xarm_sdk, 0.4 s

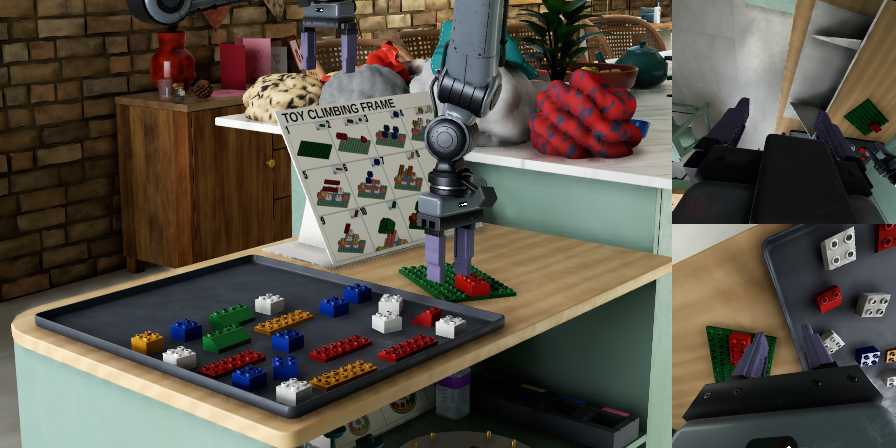R 260 -397 66, 0 0 -100, -99 12 0, 48. L 546 118 326, 0 0 -100, 0 -100 0, 94. Base. Camera -1076 -1389 540, 72 66 -24, 68 -74 0
right.set_servo_cartesian([260.1, -397.3, 66.0, -180.0, 0.0, -97.1])
right.set_gripper_position(439)
left.set_servo_cartesian([545.6, 118.0, 325.8, 180.0, 0.0, 0.0])
left.set_gripper_position(850)
base.move(0.0, 0.0, 0.0)

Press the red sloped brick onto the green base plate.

right.set_servo_cartesian([195.6, -413.0, 59.2, -180.0, 0.0, -82.7])
left.set_servo_cartesian([545.9, 117.9, 325.8, 180.0, 0.0, 0.0])
base.move(0.0, -0.1, 0.0)
